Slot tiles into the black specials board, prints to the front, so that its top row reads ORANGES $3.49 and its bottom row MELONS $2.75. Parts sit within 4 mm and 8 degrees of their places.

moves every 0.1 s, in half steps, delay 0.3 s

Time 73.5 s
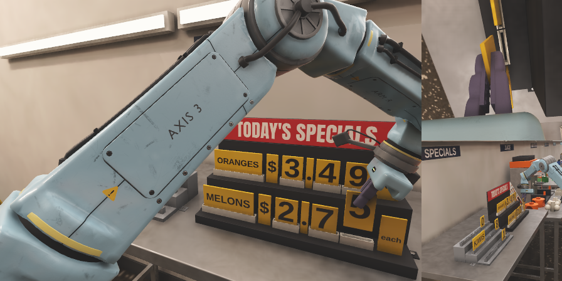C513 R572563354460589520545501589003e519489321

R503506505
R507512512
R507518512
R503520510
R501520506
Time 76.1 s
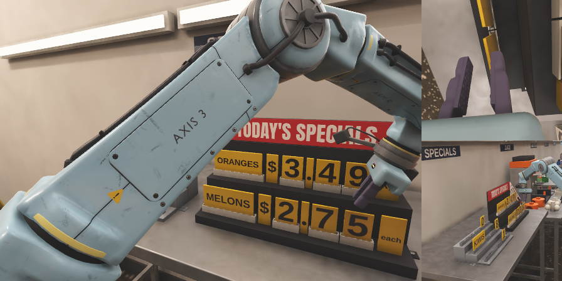C513 R573562357460589520545500589022e520489322

R466466436
R476480454
R486488471
R496496489
R498500497
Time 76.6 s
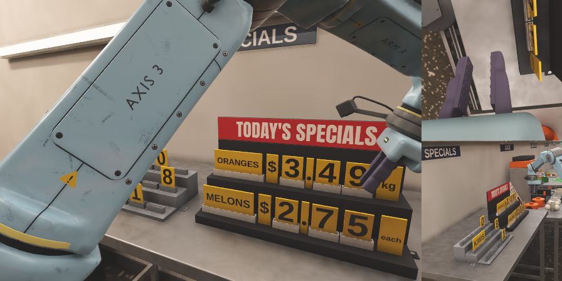C513 R564545339460589520545500589022e509475311

hold
hold
hold
hold
hold
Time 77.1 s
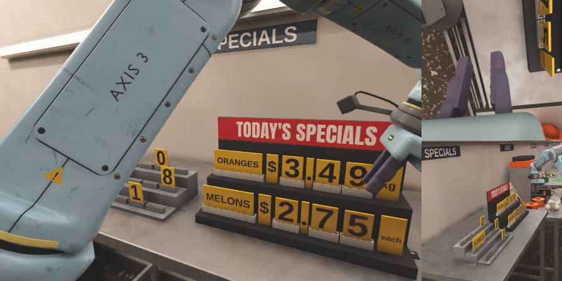C513 R563544335460589520545500589022e507473309

hold
hold
hold
hold
hold
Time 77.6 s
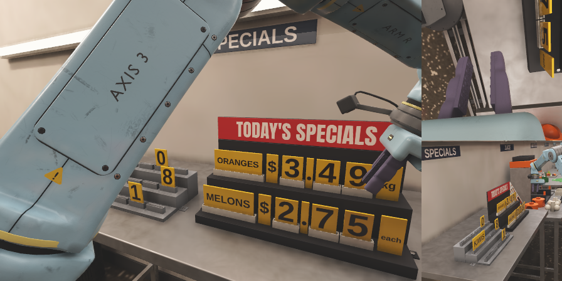C513 R563544335460589520545501589022e507473309

done
